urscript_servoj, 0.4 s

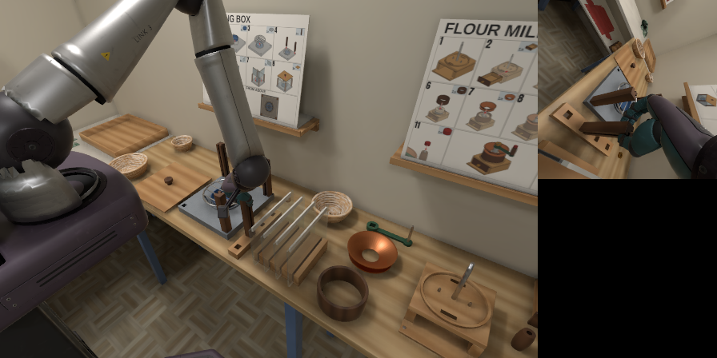R joints 7 64 -20 116 -80 -61 -31, 432 -32 166, 43 -1 -90, 2 100 0, 18, tips 15 30 124, 24 62 125, 7 63 125, -10 41 58, -21 40 53. Torso joints 964. Base. Camera -16 -493 702, 63 51 -59, 59 -80 -6
servoj([0.1261, 1.1122, -0.3456, 2.0199, -1.3928, -1.0596, -0.5444])
rq_move(208)
set_thumb([0.015, 0.030, 0.124])
set_index([0.024, 0.062, 0.125])
set_middle([0.007, 0.063, 0.125])
set_ring([-0.010, 0.041, 0.058])
set_little([-0.021, 0.040, 0.053])
set_torso([0.964])
set_base([0.000, 0.000, 0.0000])

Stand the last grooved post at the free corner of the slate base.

servoj([0.0504, 0.9508, -0.3843, 2.0965, -1.4446, -1.0459, -0.4340])
rq_move(247)
set_thumb([0.018, 0.058, 0.113])
set_index([0.022, 0.049, 0.121])
set_middle([0.006, 0.050, 0.119])
set_ring([-0.011, 0.042, 0.056])
set_little([-0.021, 0.041, 0.051])
set_base([0.000, 0.000, 0.0001])
